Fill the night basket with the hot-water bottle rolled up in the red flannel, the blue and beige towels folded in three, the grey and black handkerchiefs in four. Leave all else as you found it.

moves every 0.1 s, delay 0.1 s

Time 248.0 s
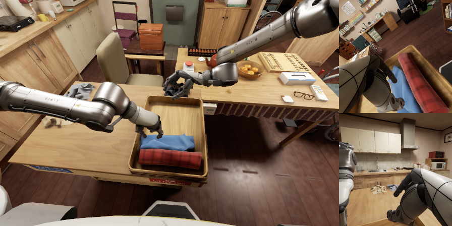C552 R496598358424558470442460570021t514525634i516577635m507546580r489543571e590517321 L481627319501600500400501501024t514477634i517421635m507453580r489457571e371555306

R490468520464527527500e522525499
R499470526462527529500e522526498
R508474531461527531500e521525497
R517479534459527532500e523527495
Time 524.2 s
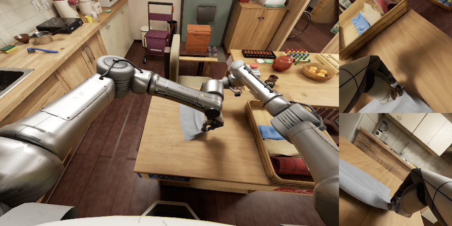C552 R547649394462593502408462505000t517541635i518555635m507548568r489546560e599593310 L544649341456590502410456505000t517457634i519446635m507452568r489453561e461566334

R511508498501500503500t505539480 L512508498501500503500t504464481
R508506498500500502500t505539480 L509507498500500502500t504464481
R507505498500500501500t505539480 L507506498500500502500t504464481e518501495
R505503498500500501500t505539480 L505504498t504464481e514500496
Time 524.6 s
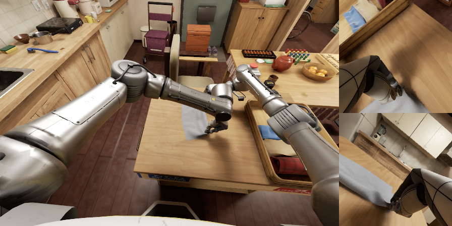C552 R551653394458591502410458505000t517541635i518555635m507548568r489546560e596593312 L549652340452587502413452505000t517457634i519446635m507452568r489453561e469568331

R503501497t505539480 L503501499501500501500t504464481e507504496
R500499497t505539480 L500500499t504464481e504504498
Rt505539480 Lt504464481e503501499
Rt505539480 Lt504464481
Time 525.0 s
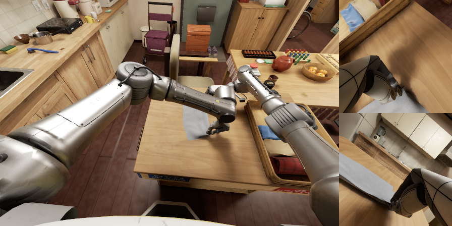C552 R553654394457590502410457505000t517541635i518555635m507548568r489546560e595593312 L550653340450587503413450504000t517457634i519446635m507452568r489453561e471568331

Rt505539480 L499499499t504464481
Rt505539480 Lt504464481
Rt505539480 Lt504464481
R498497497t505539480 Lt504464481
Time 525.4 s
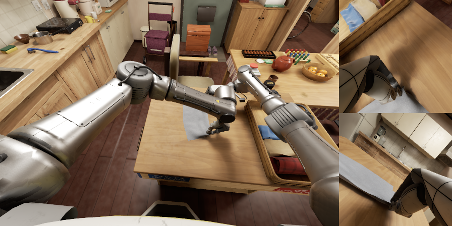C552 R553654394457590502410457505000t517541635i518555635m507548568r489546560e595593312 L550654340450587503413450504000t517457634i519446635m507452568r489453561e471568331

Rt505539480 Lt504464481
Rt505539480 Lt504464481
Rt505539480 Lt504464481
Rt505539480 Lt504464481
Rt505539480 Lt504465482
Rt504531486i506472485m500500501r500500501 Lt503473488i505528485m500500502r500501501
Rt500509495i501495496m500499506r500499505 Lt500495497i501504497m500501506r500502505
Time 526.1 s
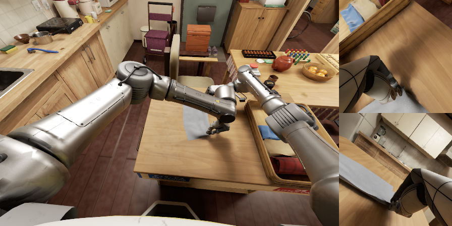C552 R553654393457590502410457505000t517541635i518555635m507548568r489546560e595593312 L550654340450587503413450504000t517457634i519446635m507452568r489454561e471568331

Rt498489499i498517500m500499509r500497508 Lt498514501i498482501m500503509r500500507
Rt497484500i498521500m500501508r500499506 Lt497516500i497478500m500501509r500502509
Rt497483501i498521501m500500502r500499506 Lt497516501m500500506r500501505
Rt499492500i500508500m500500502 Lt499507500i499493500r500501503
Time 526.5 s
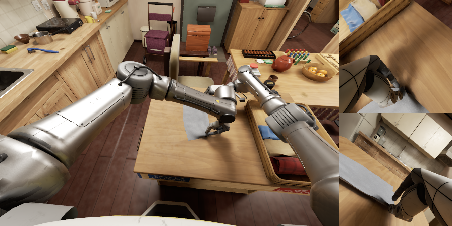C552 R553654393457590502410457505015t515529634i516572635m507548577r489544568e595593312 L550654340450587503413450504013t515470634i517428636m507454578r489456570e471568331

Rt500499500i500501500 Lt500501500
Li500501500
Ri500499500m500500502
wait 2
R499498498
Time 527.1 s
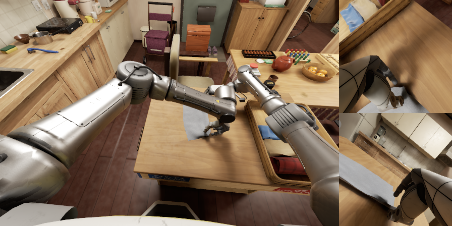C552 R553654393457590502410457505020t515526634i516576635m507547580r489544571e595593312 L550654340450587503413450504018t515473634i516425636m507454580r489456571e471568331

R500493498500500498500 L501494499500500498500
R502487498500500496500 L503488499499501495500
R503482498500500494500 L499481498499501492500
R500478498500501492500 L493476497499500490500
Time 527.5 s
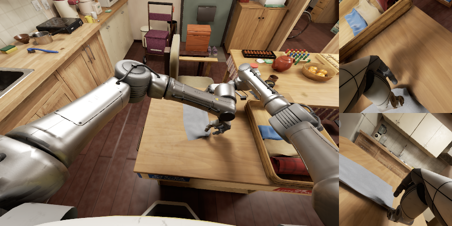C552 R554650393462592502408462505020t515526634i516576635m507547580r489544571e599592310 L551649340456590503410456506018t515473634i516425636m507454580r489456571e467567332

R497477498500503491500 L482475497499500489500
R495479497499504492500 L472475496499500489500
R495483497499506493500 L465479495499500490500
R495486497500507494500e513493495 L463482496499499491500
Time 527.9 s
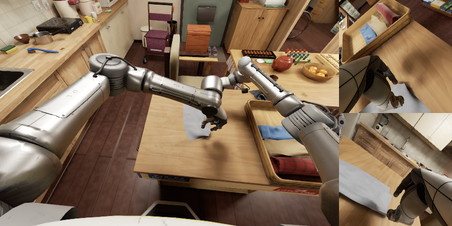C552 R553642393474597503404474511020t515526634i516576635m507547580r489544571e608589307 L542639339472596502404472506018t515473634i516425636m507454580r489456571e446564336

R494490496499508494500e512493495 L462486498499499491500e448497500
R493493496499509495500e510495495 L461489500499500492500
R492496496499511496500 L460492501498500493500
R491497496499513496500 L459493502498500493500
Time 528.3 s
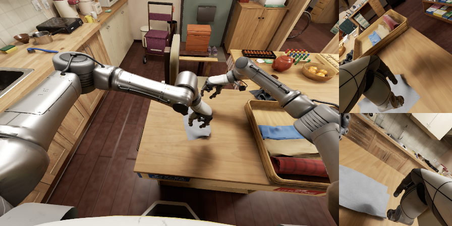C552 R552639392483598504405482525020t515526634i516576635m507547580r489544571e614586304 L526634339484599501401484505018t515473634i516425636m507454580r489456571e423563334

R489497495499513496500 L459494501499499494500
R489497495499514497500 L460495501499499495500
R488498495499515497500 L461495502499499495500
R487499496499516497500 L461496502499499495500
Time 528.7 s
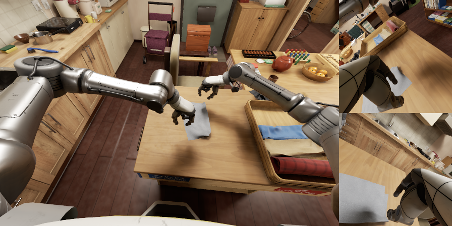C552 R548638391489599505412488545020t515526634i516576635m507547580r489544571e618586301 L509632340493600500400493504018t515473634i516425636m507454580r489456571e403563328

R486499496499517498500 L462497502500499495500
R486498496499518498500 L464497501500499496500
R486498496499518498500 L468497501499499498500
R487499496499517499500 L472498501500499499500
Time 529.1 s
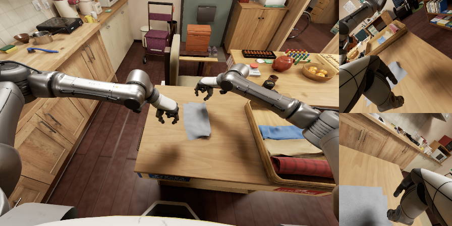C552 R542637389494600506426492567020t515526634i516576635m507547580r489544571e617589300 L494630341500600500400500503018t515473634i516425636m507454580r489456571e387560319

R488500496499517499500 L476500501e483490489
R488500497499518499500 L479500501499499500500
R488501497499518499500 L480499501
R489502497498518499500 L481499500500499500500
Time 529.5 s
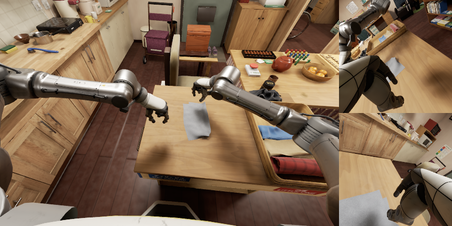C552 R537638388497600505446494584020t515526634i516576635m507547580r489544571e612596300 L484631341500600500400500502018t515473634i516425636m507454580r489456571e380557314

R489502497499518499500 L483499500
R489503497499517499500 L485499500500499500500
R489503498499517499500 L488499499
R490503498499516499500 L490500499500499501500
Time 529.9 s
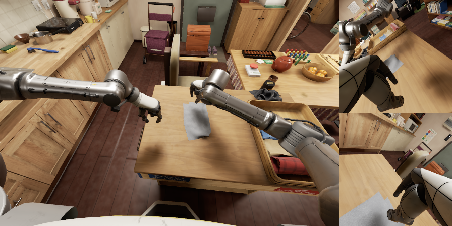C552 R532640388499600503471497596020t515526634i516576635m507547580r489544571e605602301 L478631342501600500400501500018t515473634i516425636m507454580r489456571e375555310

R491504498499514500500 L493500499
R493503498500511500500 L495499499
R496502498500509499500 L497499499500499500500
R497501498500506500500
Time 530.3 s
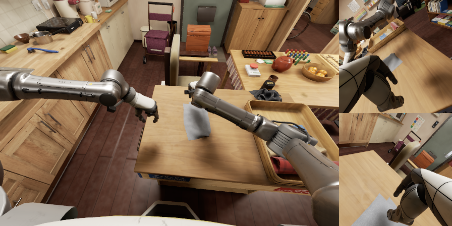C552 R529641387500600502489498599020t515526634i516576635m507547580r489544571e598606302 L475631342500600500400500499018t515473634i516425636m507454580r489456571e374554309

R498500499500503500500
hold
hold
hold
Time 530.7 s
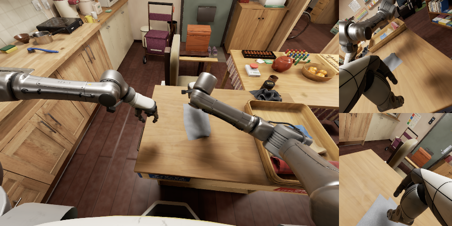C552 R529642387500600502491498600020t515526634i516576635m507547580r489544571e597607302 L475631342500600500400500499018t515473634i516425636m507454580r489456571e374554308

L500499499
R501499499
R502500500
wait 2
Rt500499500i500501500
R500500497500501500500t500498500e500498501
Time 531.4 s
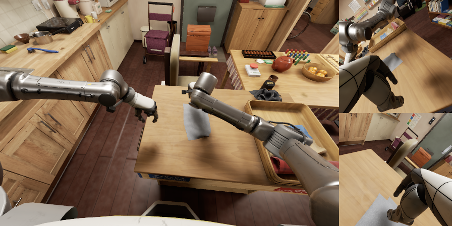C552 R529642387500600502491498600020t514526634i516576635m507547580r489544571e597607302 L475631342500600500400500499018t515473634i516425636m507454580r489456571e374554308

R499501494500502500500
R497501492500502500500
R496503490500503500500
R495504489500503500500
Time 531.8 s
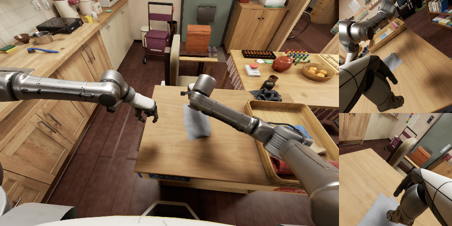C552 R528643385500600502495498600022t514524634i517577635m507548580r489544571e597608301 L475631342500600500400500499018t515473634i516425636m507454580r489456571e374554308

R495506488499504500500
R495507487499504500500
R495508488500503500500
R495509489500503500500
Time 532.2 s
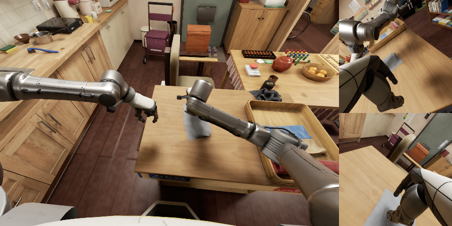C552 R525646380500600501500499600022t514524634i517577635m507548580r489544571e595612299 L475631342500600500400500499018t515473634i516425636m507454580r489456571e374554308

R496509489500503500500
R497510490500503500500
R497512491
R498512493500501500500
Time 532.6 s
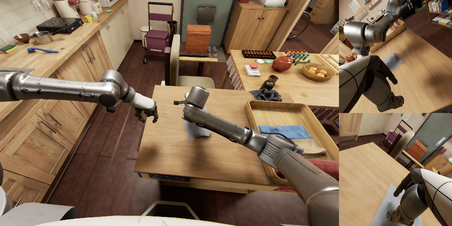C552 R524651376500600501504499600022t514524634i517577635m507548580r489544571e593616296 L475631342500600500400500499018t515473634i516425636m507454580r489456571e374554309

R499512495500501500500
R499511496500501500500
R500509497500501500500e499502500
R501506498
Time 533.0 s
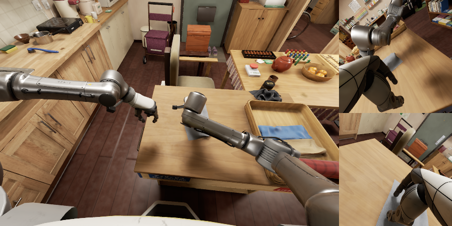C552 R523656374500600501505499600022t514524634i517577635m507548580r489544571e593618295 L475631342500600500400500499018t515473634i516425636m507454580r489456571e374554309

R501504498 L501499499
hold
hold
hold
Rt500501500i500499500
